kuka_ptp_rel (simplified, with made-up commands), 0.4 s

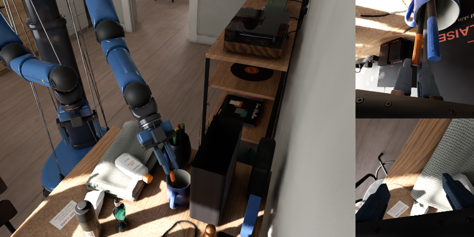R joints -28 35 67 0 -102 28, 571 48 148, 0 0 -100, 0 100 0, 94. L joints 1 48 37 -13 -40 8, 849 263 188, 71 16 -69, -10 99 12, 16. Torso joints 701. Camera 1312 104 762, -72 28 -63, 37 93 -1

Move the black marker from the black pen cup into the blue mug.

R: PTP_REL {A1 -0.01, A2 -0.04, A3 0.10, A4 -0.01, A5 -0.04, A6 0.01}
L: PTP_REL {A1 0.24, A2 -0.78, A3 3.71, A4 1.76, A5 -3.15, A6 -2.13}
L: GRIP(21.4)
